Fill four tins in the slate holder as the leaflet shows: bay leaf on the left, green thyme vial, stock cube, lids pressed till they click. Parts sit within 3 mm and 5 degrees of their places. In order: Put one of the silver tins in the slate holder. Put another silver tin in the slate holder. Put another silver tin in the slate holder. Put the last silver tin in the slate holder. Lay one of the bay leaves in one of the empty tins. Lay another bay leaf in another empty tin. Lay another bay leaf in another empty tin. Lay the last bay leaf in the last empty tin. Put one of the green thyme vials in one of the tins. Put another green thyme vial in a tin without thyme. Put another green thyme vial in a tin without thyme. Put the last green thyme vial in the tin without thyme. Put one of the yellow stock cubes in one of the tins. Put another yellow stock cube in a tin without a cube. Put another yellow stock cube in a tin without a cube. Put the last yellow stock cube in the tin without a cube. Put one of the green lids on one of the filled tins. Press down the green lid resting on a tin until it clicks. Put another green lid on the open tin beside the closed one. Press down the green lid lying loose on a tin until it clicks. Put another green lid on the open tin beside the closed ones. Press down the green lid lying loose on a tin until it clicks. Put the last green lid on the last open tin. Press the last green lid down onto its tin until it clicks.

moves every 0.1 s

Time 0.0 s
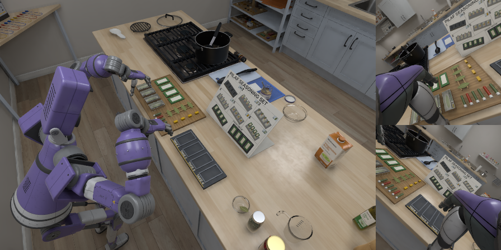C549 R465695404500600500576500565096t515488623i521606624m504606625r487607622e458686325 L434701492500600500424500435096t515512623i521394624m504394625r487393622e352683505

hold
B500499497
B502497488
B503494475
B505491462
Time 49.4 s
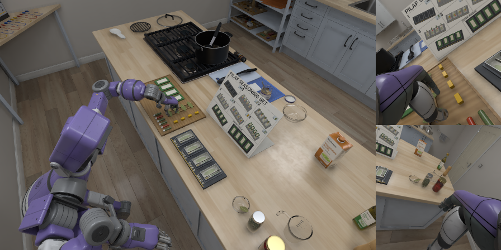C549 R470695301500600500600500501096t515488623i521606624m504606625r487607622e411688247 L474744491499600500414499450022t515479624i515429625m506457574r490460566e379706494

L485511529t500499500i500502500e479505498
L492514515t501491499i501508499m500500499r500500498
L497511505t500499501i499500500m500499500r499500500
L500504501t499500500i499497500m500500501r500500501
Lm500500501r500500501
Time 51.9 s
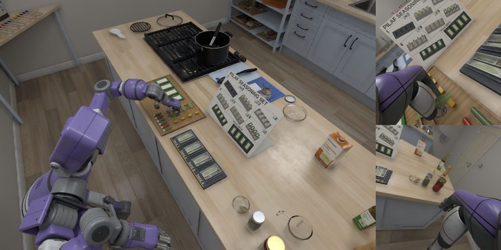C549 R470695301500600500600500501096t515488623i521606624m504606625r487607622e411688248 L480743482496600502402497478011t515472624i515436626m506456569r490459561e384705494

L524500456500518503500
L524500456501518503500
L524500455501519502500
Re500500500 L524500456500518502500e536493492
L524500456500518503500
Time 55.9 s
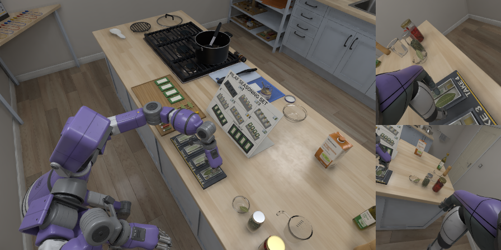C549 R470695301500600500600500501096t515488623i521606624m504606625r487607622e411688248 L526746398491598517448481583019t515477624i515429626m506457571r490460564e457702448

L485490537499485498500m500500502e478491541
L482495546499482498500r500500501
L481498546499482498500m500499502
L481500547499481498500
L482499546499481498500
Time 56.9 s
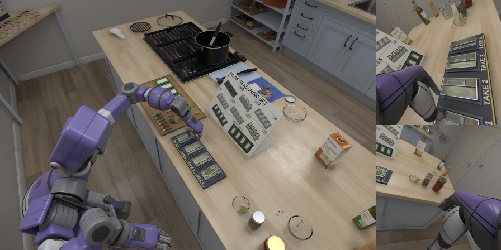C549 R470695301500600500600500501096t515488623i521606624m504606625r487607622e411688247 L506743444492599508406490534019t515477624i515429626m506456574r490460566e423701484

L481500545499482498500
L481500546500482498500
L481500546500482498500
L481500547499481498500
L481500547499481498500
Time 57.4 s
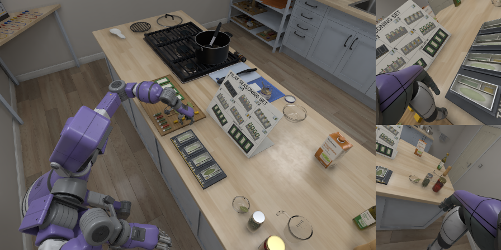C549 R470695301500600500600500501096t515488623i521606624m504606625r487607622e411688248 L495743471495600503400495497019t515477624i515429626m506456574r490460566e404704492

L481500547499481498500
L481500547500482498500
L481501545500482498500
L482501545500482498500
L482503544499482498500
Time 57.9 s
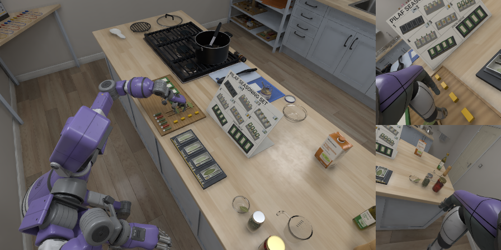C549 R470695301500600500600500501096t515488623i521606624m504606625r487607622e411688248 L485744495498600501406499465019t515477624i515429626m506456574r490460566e390705494

L483506542499483498500
L487511531500487499500
L494514515500492499500
L498511506
hold
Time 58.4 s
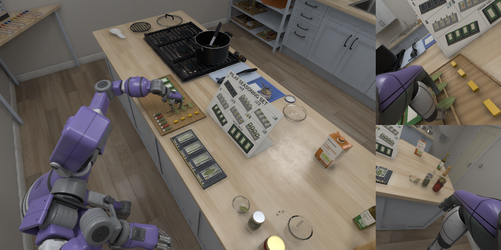C549 R470695301500600500600500501096t515488623i521606624m504606625r487607622e411688248 L481749506500600499414500449019t515477624i515429626m506456574r490460566e384705494

hold
hold
L500506499501500500500
L500511499
L499512500
L500509500t500497500i500504500
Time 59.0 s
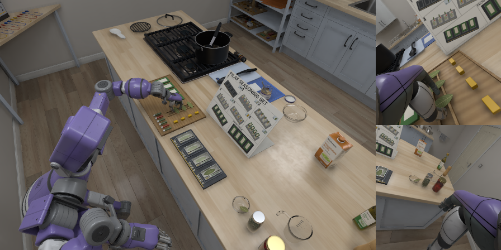C549 R470695301500600500600500501096t515488623i521606624m504606625r487607622e411688248 L480752506500600500414500449019t515477624i515429626m506456574r490460566e384706494

L500507500t500495500i500506500
L500504500t500495500i500506500
Lt500496500i500505500
Li500505499
L500501500500500501500t501497499i501506498m500500497r500500498
Lt500495499i501507499r500500497
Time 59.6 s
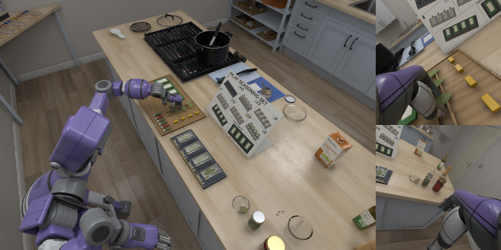C549 R470695301500600500600500501096t515488623i521606624m504606625r487607622e411688248 L480754506500600500414500449012t515473625i515435626m506456574r490460566e384706494

Lt501494499i501505499m500500497r500500497
L500498500t500494499m500500497r500500497
L501489498500503500500r500499498
L502479495500506500500
L506476485500511502500
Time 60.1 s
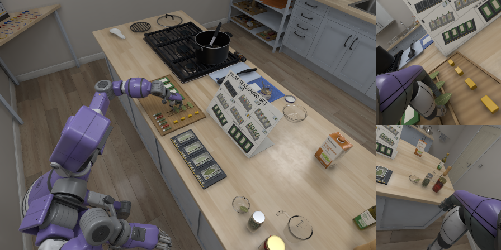C549 R470695301500600500600500501096t515488623i521606624m504606625r487607622e411688248 L481751505500600501412500452011t515472625i515436626m507456569r490459561e384705494

L511479474501515503500
L514487466501518503500
L515493462500519503500
L515498461500519503500
L515500461501518502500
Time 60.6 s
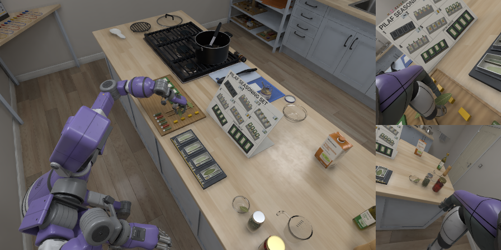C549 R470695301500600500600500501096t515488623i521606624m504606625r487607622e411688248 L487743488495600503402495482011t515472625i515436626m507456569r490459561e393705494

L515500460501518502500e522496497
Re498497500 L515500461500518503500e523494496
L515500461500518503500
L515501462500518503500
L515500462500518502500
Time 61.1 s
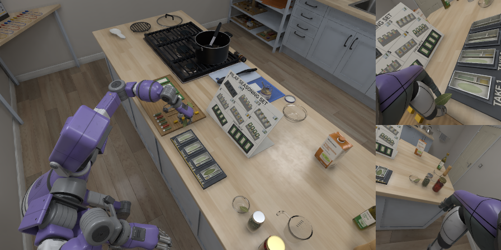C549 R470695301500600500600500501096t515488623i521606624m504606625r487607622e411687247 L495743470492599506401491512011t515472625i515436626m507456569r490459561e406703491

L515500460500518502500
L515500462500517502500e529495489
L515500462501518503500e530494487
L515500461501518503500e532494484
L515501460500519503500t502495499m500500499r500500499
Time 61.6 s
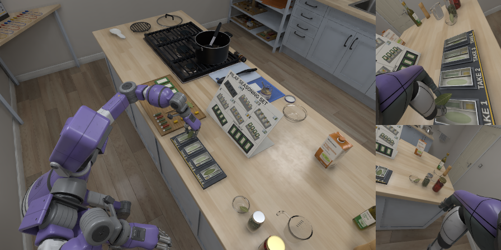C549 R470695301500600500600500501096t515488623i521606624m504606625r487607622e411688247 L504744447489599511413485547011t515472625i515436626m507456569r490459561e422701485

L515499462500518502500
L514500460500518502500
L514500460501518502500
L515501461501518502500
L515502461501518503500
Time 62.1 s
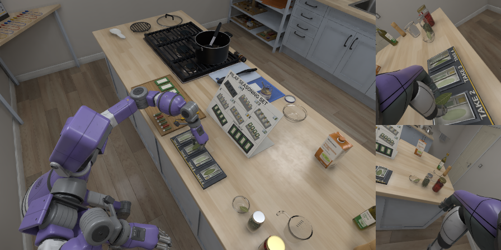C549 R470695301500600500600500501096t515488623i521606624m504606625r487607622e411687247 L512744427489598515434481572011t516472625i515436626m507456568r490459560e438701473

L514503463500517503500e528498469
L510506472500513501500
L507508482500508500500
L503506492500504500500
L501502498t499495499
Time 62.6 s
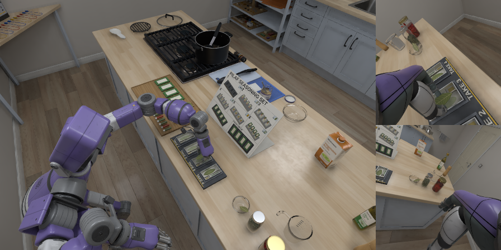C549 R470695301500600500600500501096t515488623i521606624m504606625r487607622e411687247 L517746414489598518450479584011t516472625i515436626m507456568r490459560e448701462

hold
hold
L499504501499501500500
L498507501498503500500
L498508501
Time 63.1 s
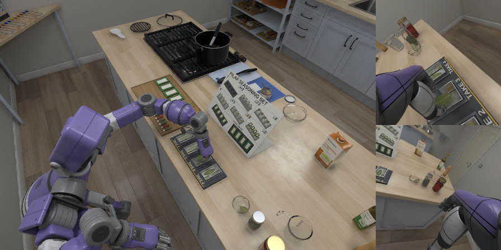C549 R470695301500600500600500501096t515488623i521606624m504606625r487607622e411687247 L516748414490598517451480585011t515472624i515436626m507456568r490459560e448702463

L499505500t501496499i500503499
L500504500t500499500i500501500
L500503500t500501500i500499500
Lt500502500i500499500
Lt500502500i500498500
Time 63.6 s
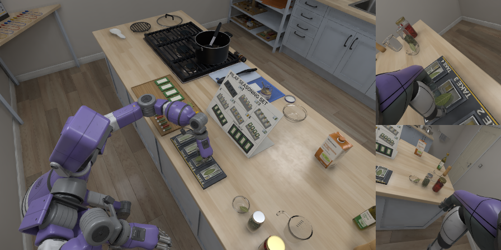C549 R470695301500600500600500501096t515488623i521606624m504606625r487607622e411687247 L516750414490598517453481586013t515473625i515435626m507456568r490459560e447703463

Lt500503500i500498500
Lt500505500i500495500m500500501r500500501
Lt500503500m500500502r500501503
Lt500501500m500501503r500501504
Lt500499500m500501504r500500504
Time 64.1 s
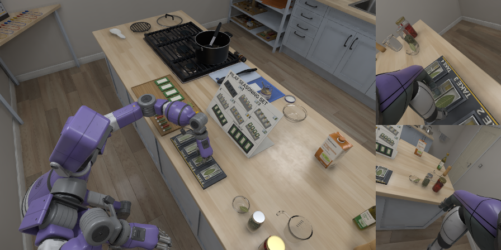C549 R470695301500600500600500501096t515488623i521606624m504606625r487607622e411687247 L516750414490598517453481586020t515478625i515430626m507456570r490460562e447703463

L500499501m500500502
L499491505500497500500m500500502
L497483512500494499500m499499502
L494484524500489498500
L492489534500484498500
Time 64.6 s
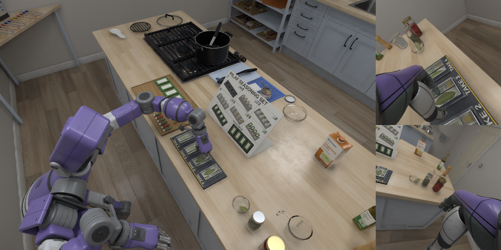C549 R470695301500600500600500501096t515488623i521606624m504606625r487607622e411687247 L515745419490598516445481581019t515477625i515429626m506456574r490459566e444701467

L491495540499482498500e474496527
L490498541499482498500
L490500540499481498500
L490500540500481498500
L491500540500482497500
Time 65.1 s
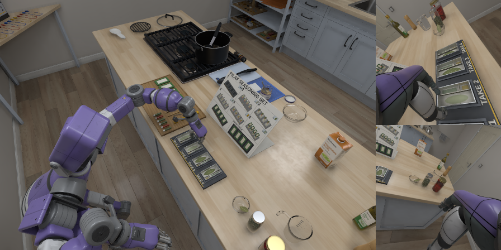C549 R470695301500600500600500501096t515488623i521606624m504606625r487607622e410687247 L509744441489599511420485558019t515477625i515429626m506456574r490459566e429701480

L491500541500482497500
L490500542499481498500
L490500540499482498500
L490500540500482498500
L490500541500482498500
